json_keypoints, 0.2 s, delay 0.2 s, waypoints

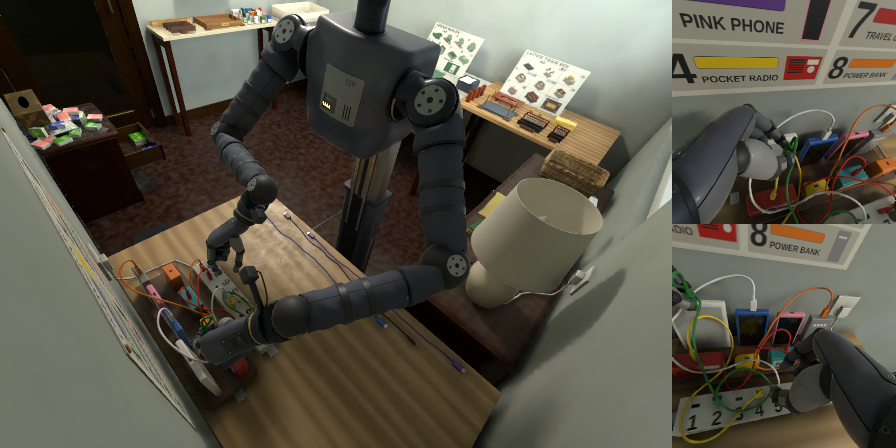R 504 31 168, 21 34 -92, 86 -51 1, 13, tips 15 27 124, 15 67 125, 6 43 74, -10 41 66, -21 39 60. L 628 158 201, -1 -69 -72, -100 -2 3, 0, tips 15 -40 124, 16 -61 125, 7 -44 67, -10 -42 60, -21 -41 54. Base. Camera 708 497 856, -56 -42 -72, -69 71 12
{"right": {"points": [478.9, -10.0, 277.8, 489.9, 39.0, 167.6, 518.2, 22.3, 167.9], "thumb": [14.8, 27.3, 124.5], "index": [15.0, 67.0, 125.5], "middle": [6.2, 43.2, 74.0], "ring": [-10.1, 40.6, 65.6], "little": [-21.3, 39.4, 59.7]}, "left": {"points": [629.6, 240.4, 287.9, 618.0, 157.5, 201.3, 638.0, 157.8, 200.7], "thumb": [14.7, -40.2, 124.2], "index": [15.8, -60.8, 125.2], "middle": [6.6, -44.1, 66.7], "ring": [-10.1, -41.7, 59.6], "little": [-21.2, -40.9, 53.9]}, "base": [0.0, 0.0, 0.000]}

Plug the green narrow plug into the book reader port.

{"right": {"points": [474.4, -8.0, 268.9, 486.2, 38.5, 157.7, 513.4, 20.1, 157.8], "thumb": [14.8, 27.4, 124.5], "index": [14.9, 66.7, 125.4], "middle": [5.8, 42.7, 73.4], "ring": [-10.1, 40.6, 65.3], "little": [-20.6, 38.8, 58.4]}, "left": {"points": [644.6, 243.0, 281.9, 632.0, 159.9, 195.7, 652.4, 160.7, 194.3], "thumb": [14.7, -43.8, 123.2], "index": [16.5, -57.8, 123.9], "middle": [6.6, -44.1, 66.8], "ring": [-9.6, -40.2, 60.0], "little": [-20.7, -40.9, 54.0]}, "base": [0.3, 0.0, -0.001]}
